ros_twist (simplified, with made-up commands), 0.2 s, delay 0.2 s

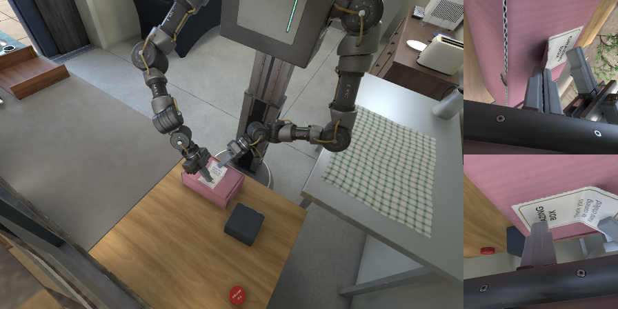R 484 25 100, 2 62 -79, -100 3 0, 0. L 401 32 103, 69 -37 -63, 67 -2 74, 0. Base. Camera 901 270 895, -57 -23 -79, -50 86 11

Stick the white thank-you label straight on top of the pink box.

right_twist: {linear: {x: 0.000, y: 0.000, z: 0.000}, angular: {x: 0.00, y: 0.00, z: 0.00}}
right_gripper: {position: 0.001}
left_twist: {linear: {x: 0.000, y: 0.000, z: 0.000}, angular: {x: 0.00, y: 0.00, z: 0.00}}
left_gripper: {position: 0.015}
cmd_vel: {linear: {x: 0.000, y: 0.000}, angular: {z: 0.00}}
